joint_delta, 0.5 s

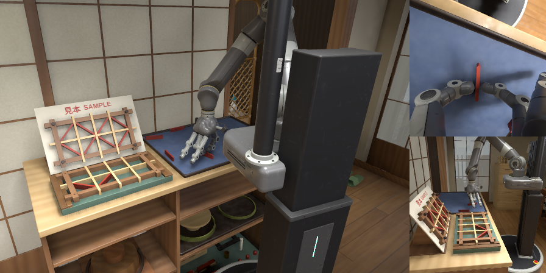R joints 28 45 47 130 -74 39 -59, 438 109 824, -2 3 -100, -47 88 3, 13, tips 0 -19 158, 30 125 157, 0 17 160, -30 125 157. Torso joints 777. Base. Camera -650 575 1432, 84 -36 -41, -38 -93 3

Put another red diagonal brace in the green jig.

R500500500500500500500487t500507500i500499500m500490500r500500500 B500500500
